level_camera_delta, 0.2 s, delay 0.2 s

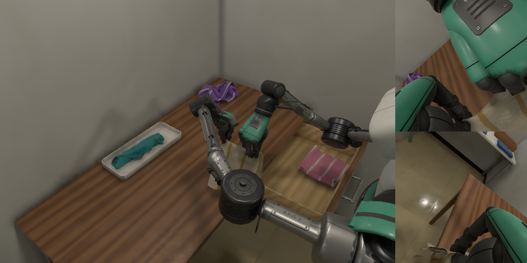R 165 707 760, 2 100 1, -65 2 -76, 0, tips 13 35 125, 22 47 124, 8 50 125, -10 43 56, -22 42 51. L 74 704 838, 0 100 2, -65 1 -76, 0, tips 13 -37 125, 22 -49 125, 5 -50 126, -10 -43 56, -22 -42 51. Base. Camera 1708, -2 62 78, 100 4 0

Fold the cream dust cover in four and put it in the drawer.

R502500502500500500500t506533485i497487494m497486492r499500501l501499501 L502500502500500501500t505469486i497515494m499515491r500500500l501500500 B493408417
